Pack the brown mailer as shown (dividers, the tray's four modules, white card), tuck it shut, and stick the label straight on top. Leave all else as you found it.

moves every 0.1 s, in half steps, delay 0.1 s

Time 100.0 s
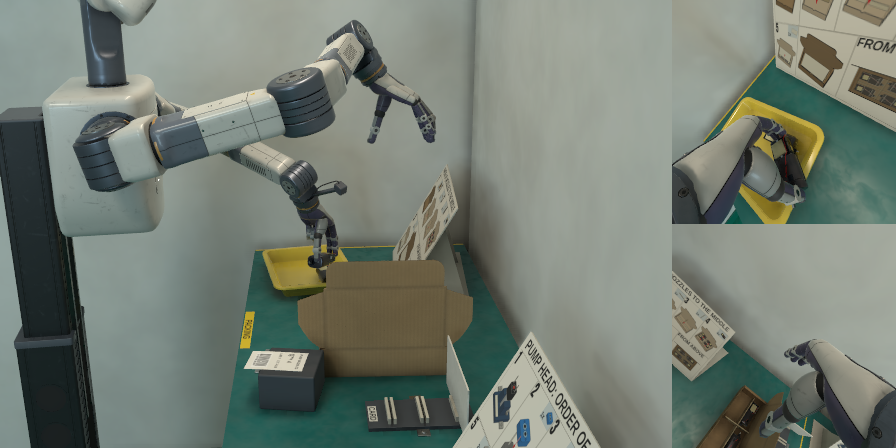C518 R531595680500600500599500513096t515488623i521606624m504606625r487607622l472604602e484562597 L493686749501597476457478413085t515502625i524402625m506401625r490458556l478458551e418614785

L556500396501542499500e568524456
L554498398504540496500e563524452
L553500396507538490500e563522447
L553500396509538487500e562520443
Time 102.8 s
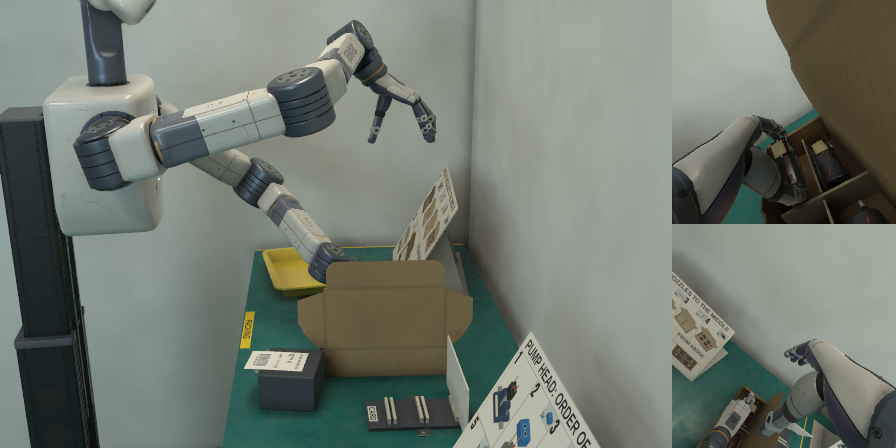C518 R532596680500600500599500513096t515488623i521606624m504606625r487607622l472604602e484562597 L536696664541591487409541500085t515502625i524402626m506402625r490457556l478458551e451635737

L506516500501500525500
L508520500501500528500
L507518501501500525500
L503516500499500521500
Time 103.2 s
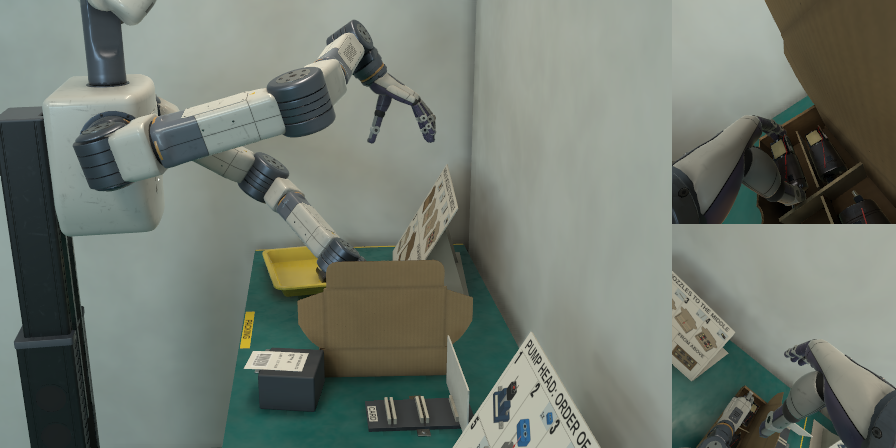C518 R532596680500600500599500513096t515488623i521606624m504606625r487607622l472604602e484562597 L536700664524596487403524500085t515502625i524402626m506402625r490457556l478458551e455631734

L501514501499500521500
L501516501499500521500
hold
L500502500502500504500
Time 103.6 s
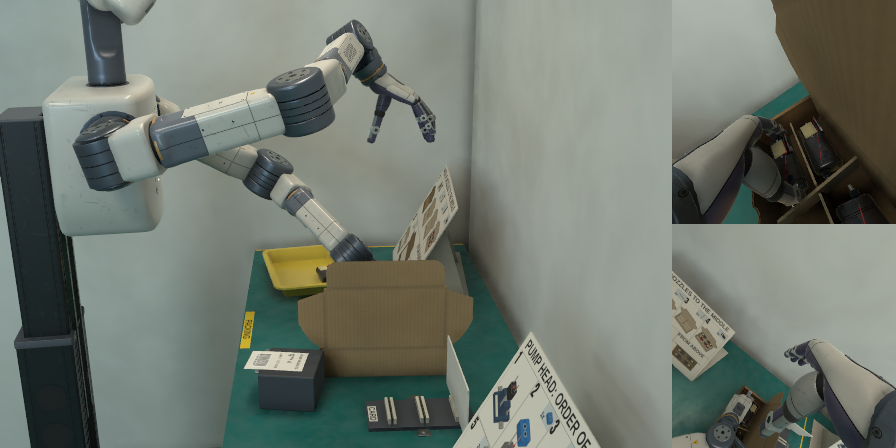C518 R531595680500600500599500513096t515488623i521606624m504606625r487607622l472604602e484562597 L536704664507599486400507500085t515502625i524402626m506402625r490457556l478458551e458628730

hold
hold
L500502500t501487501i500507501m500506500
Lt500496500i500502500m500502500
Lt500501500i500499500m500499500
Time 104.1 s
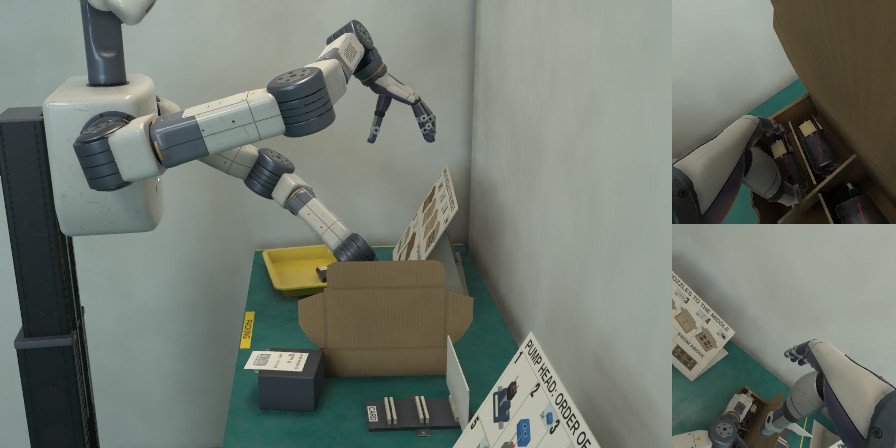C518 R531596680500600500599500513096t515488623i521606624m504606625r487607622l472604602e484562597 L536704664506599487400506500086t515503625i524402626m506402625r490457556l478458551e459627730

L500500500t500502500i500498500m500497500
Li500498500m500498500
hold
Li500501501
